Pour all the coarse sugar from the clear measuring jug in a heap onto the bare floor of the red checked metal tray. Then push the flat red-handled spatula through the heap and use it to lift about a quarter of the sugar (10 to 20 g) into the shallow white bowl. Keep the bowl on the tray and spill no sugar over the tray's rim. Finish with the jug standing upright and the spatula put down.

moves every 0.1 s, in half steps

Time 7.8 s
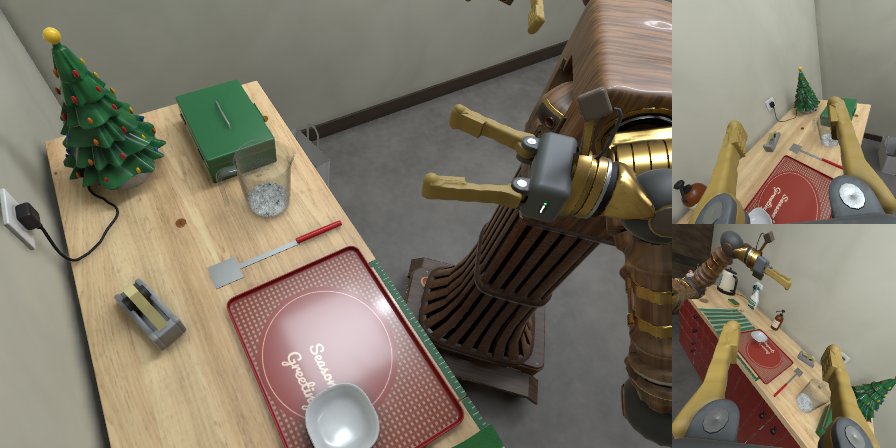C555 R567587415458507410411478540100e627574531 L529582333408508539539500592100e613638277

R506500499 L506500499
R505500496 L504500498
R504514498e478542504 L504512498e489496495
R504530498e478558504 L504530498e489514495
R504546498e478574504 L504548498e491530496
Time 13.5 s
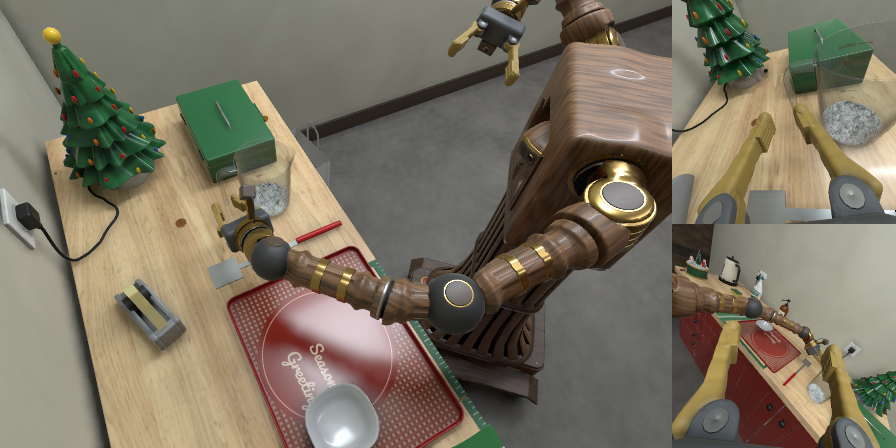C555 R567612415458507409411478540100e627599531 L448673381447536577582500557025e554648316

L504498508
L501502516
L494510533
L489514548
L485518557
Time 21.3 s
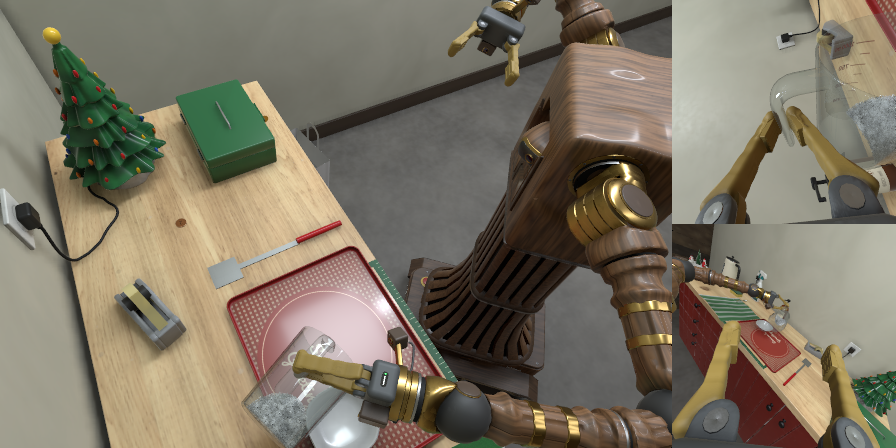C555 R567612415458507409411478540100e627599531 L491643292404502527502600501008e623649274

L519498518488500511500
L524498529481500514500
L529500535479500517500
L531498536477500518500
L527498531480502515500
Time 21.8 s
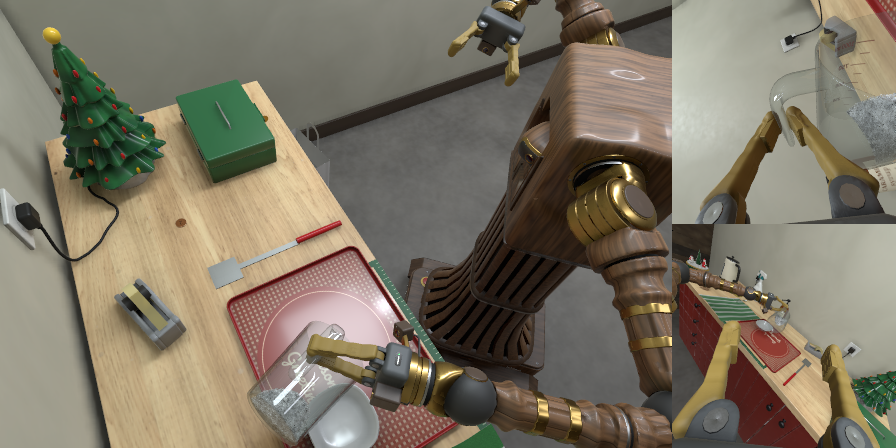C555 R567612415458507409411478540100e627599531 L495644298404495526492599487008e627653274

L522496525484502513500
L520494521486502510500
L518494520489500509500
L516494519489500509500
L516494519489500509500
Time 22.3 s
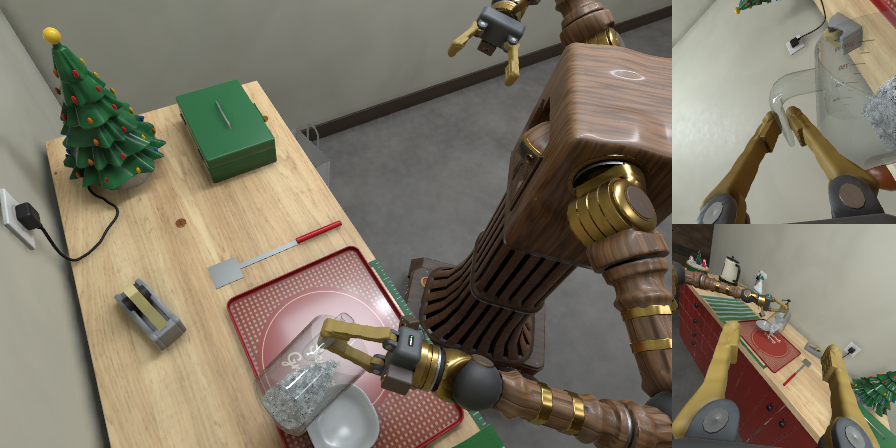C555 R567612415458507409411478540100e627599531 L499643304404491528484596476008e630656275

L517494517488500511500
L517496517488500511500
L519496518488500511500
L518498520487502508500
L520496521486502510500
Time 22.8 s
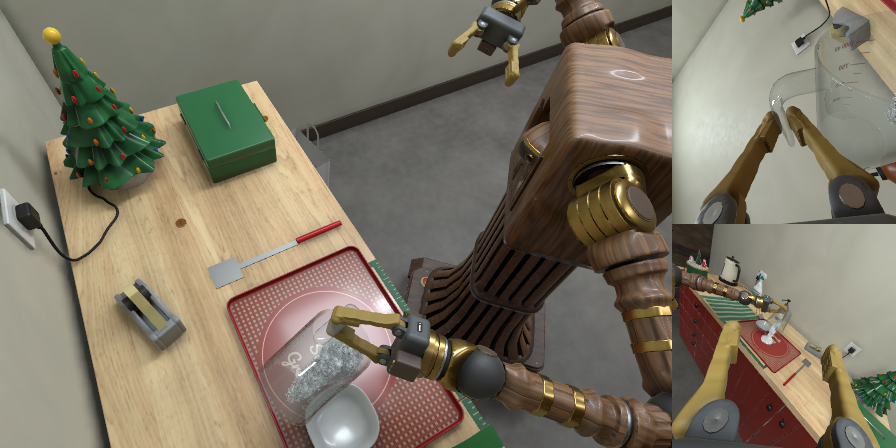C555 R567612415458507409411478540100e627599531 L502643308405486528477592467008e632658275

L522496520485500511500
L522496520484500513500
L522496520484500513500e476474493
L519496518488500511500e474472492
L515498513490502508500e472468491
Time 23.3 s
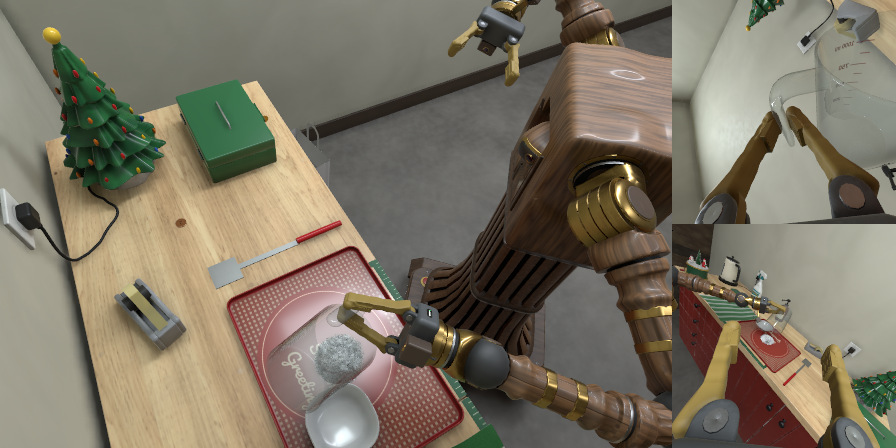C555 R567611415458507409411478540100e627599531 L506642313407482530469584456008e634658276

L511498505e470472491
Le467476492
L505500496499500502500e466482493
Le466486493
hold
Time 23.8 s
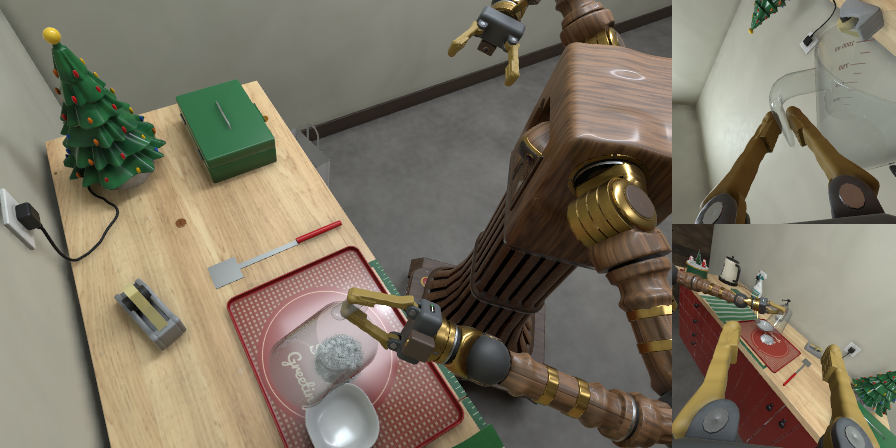C555 R567611415458507409411478540100e627599531 L507642315407481531467582454008e635657276

hold
L503498495
L502498494500500500500
L500494490504500498500
L494486484509500494500
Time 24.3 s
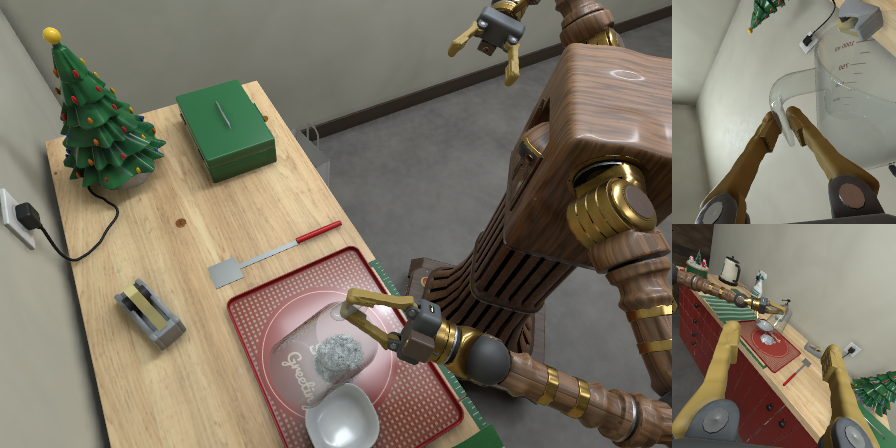C555 R567611415458507409411478540100e627599531 L507642314407481531468583454008e635657275

L483476471515500489500
L474468457524500483500
L462464439534500475500
L454460429542500471500
L449462426547500467500
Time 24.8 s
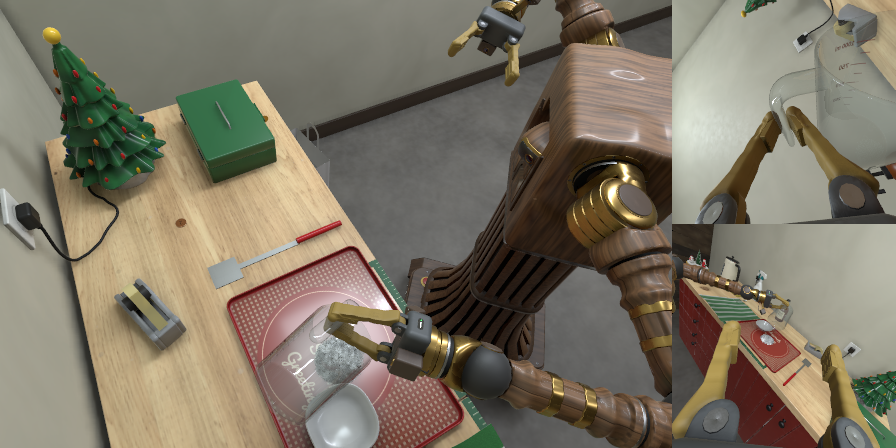C555 R567612415458507409411478540100e627599531 L500636305405490528482595473008e630648274

L448468427548498465500
L445480440547500464500
L441488455547500464500e407440508
L439498479545502463500
L436508504546502461500
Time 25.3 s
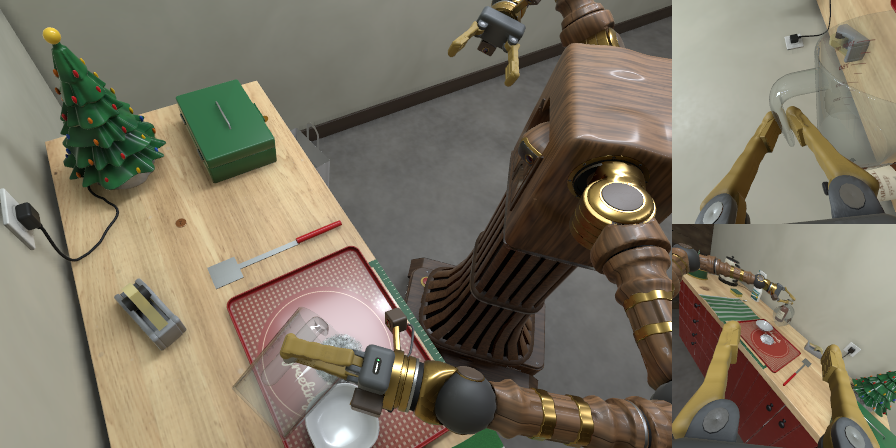C555 R567612415458507410411478540100e627599531 L486631293405508529511599510008e618635274

L434516532546504461500
L430526551545504460500
L429532575543506459500
Re476524503 L429536595542506461500e356556553
L435534611541508462500
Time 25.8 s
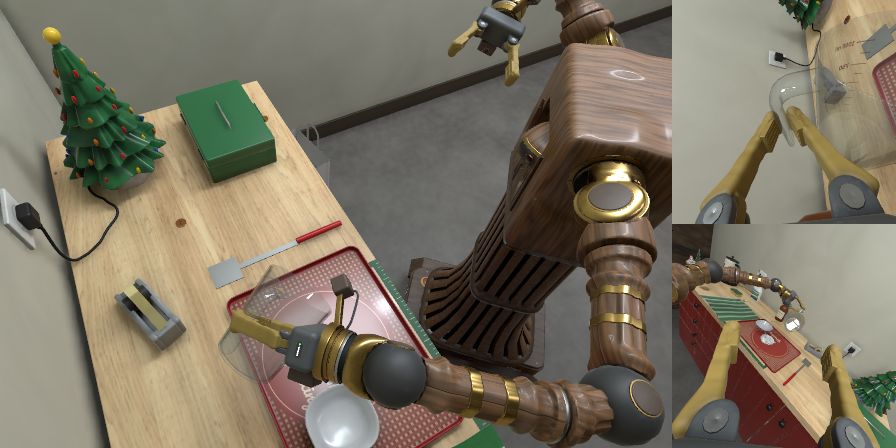C555 R567612415458507410411478540100e627599531 L469637307412526539542581541008e595639279

L442530623536508466500
L448530627533508467500
L452532629531508470500
L457532628529508472500
L463532627528508473500
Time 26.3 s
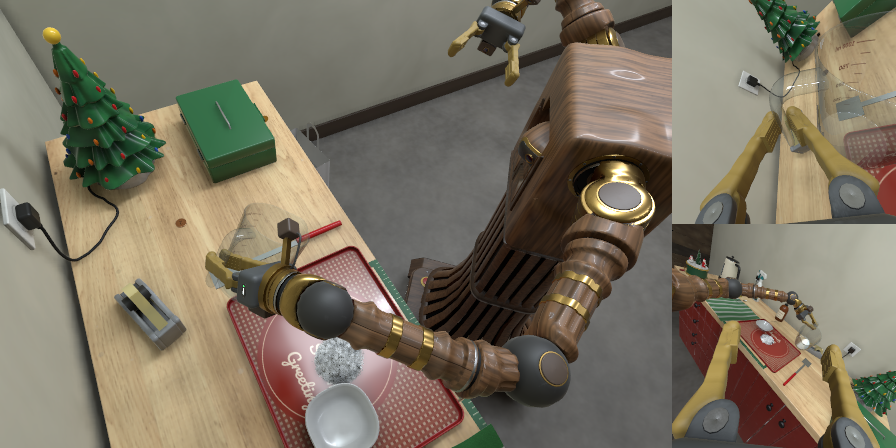C555 R567612415458507410411478540100e627599531 L455645335423536553563554555008e574644291

L469530622525508474500
L473530615524508475500
L477530611522508479500
L480530606521506480500
L485530599518506481500
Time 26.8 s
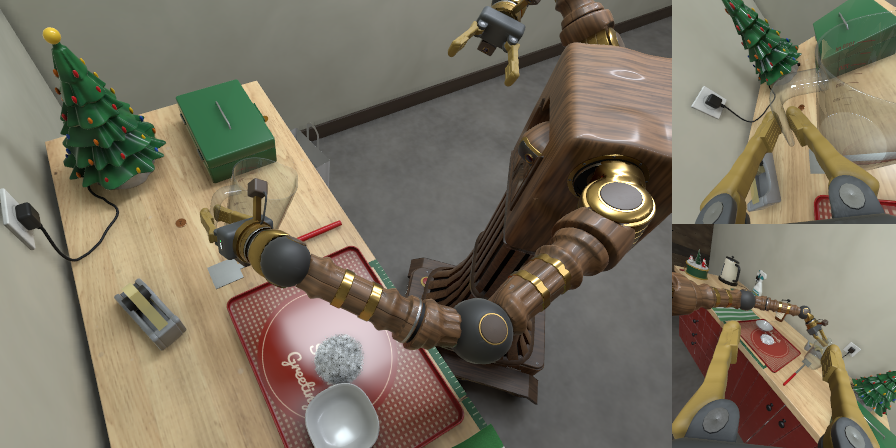C555 R567612415458507410411478540100e627599531 L448652359433538564574533559008e560646306

L488528594518506481500
L491528586517506483500
L492528582516504484500
L496530575515504486500
L499528572514504487500
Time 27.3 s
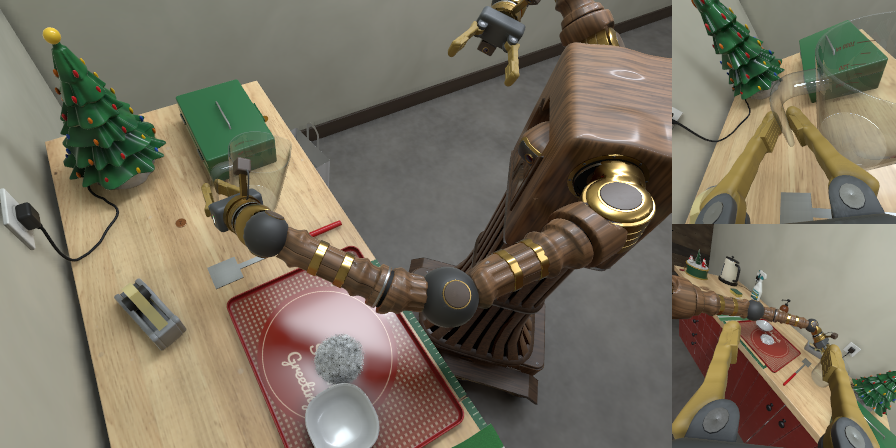C555 R567612415458507410411478540100e627599531 L444660380442538572580514558008e551649321

L500530563512504489500
L503532556511502491500
L506538543508502491500
L510540531507500493500
L510544517
